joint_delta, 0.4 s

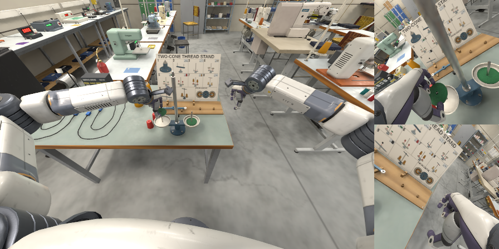R joints 84 36 -82 85 -121 66 -135, 681 -152 141, 0 0 -100, 99 15 0, 41, tips 15 8 117, 15 86 118, 6 44 74, -9 41 66, -22 39 59. L joints 87 56 -90 115 54 -71 76, 565 211 136, 1 -10 -99, -99 -15 0, 32, tips 16 -15 110, 16 -78 110, 6 -45 64, -10 -42 57, -22 -42 51. Torso joints 608. Camera 128 12 558, 66 10 -74, 15 -99 0

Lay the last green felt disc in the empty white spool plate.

R499500500500500499500501t500500500i500500500m500500499r500500500l500500500 L461494468488443542528485t501491498i501508498m500500499r500499499l500500500
